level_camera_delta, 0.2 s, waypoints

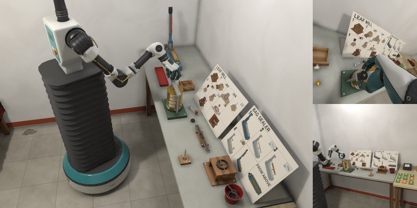R 106 995 1457, 0 100 0, 92 0 -40, 38, tips 15 20 124, 23 73 125, 6 73 125, -10 40 66, -21 39 60. Base. Camera 1215, 0 65 76, 100 0 0

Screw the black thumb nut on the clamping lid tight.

R499500499500439500499t500500501i500501500m500501499r500500500l501500500 B500500500
